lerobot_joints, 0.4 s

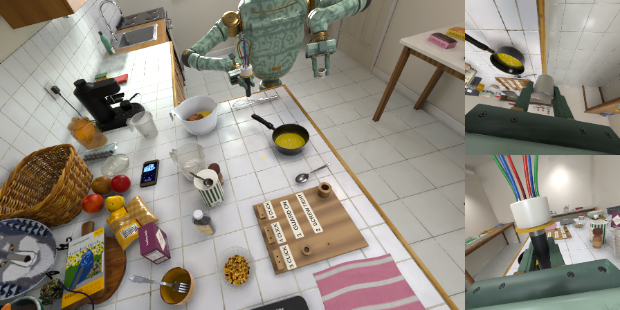R joints 66 65 -66 122 1 -51 -80, 648 -257 232, 98 19 -1, 19 -98 1, 23. L joints 113 21 -94 88 93 -86 88, 677 51 227, 62 -8 -78, 16 99 2, 36. Torso joints 341. Base. Camera 1468 -376 736, -66 -2 -75, 15 98 -16
{"right_j1.pos": 66.3, "right_j2.pos": 64.8, "right_j3.pos": -66.5, "right_j4.pos": 122.2, "right_j5.pos": 0.7, "right_j6.pos": -50.6, "right_j7.pos": -80.3, "right_grip.pos": 20, "left_j1.pos": 112.5, "left_j2.pos": 20.6, "left_j3.pos": -94.1, "left_j4.pos": 87.9, "left_j5.pos": 93.0, "left_j6.pos": -85.9, "left_j7.pos": 87.8, "left_grip.pos": 33, "t1.pos": 340.7, "forward.pos": 0.0, "left.pos": 0.0, "turn_left.pos": 0.0}

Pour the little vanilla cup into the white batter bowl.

{"right_j1.pos": 67.5, "right_j2.pos": 65.3, "right_j3.pos": -68.1, "right_j4.pos": 124.0, "right_j5.pos": 0.3, "right_j6.pos": -50.0, "right_j7.pos": -79.2, "right_grip.pos": 0, "left_j1.pos": 112.4, "left_j2.pos": 20.1, "left_j3.pos": -94.0, "left_j4.pos": 90.8, "left_j5.pos": 93.5, "left_j6.pos": -86.0, "left_j7.pos": 88.7, "left_grip.pos": 29, "t1.pos": 341.7, "forward.pos": 2.7, "left.pos": -19.1, "turn_left.pos": 3.4}
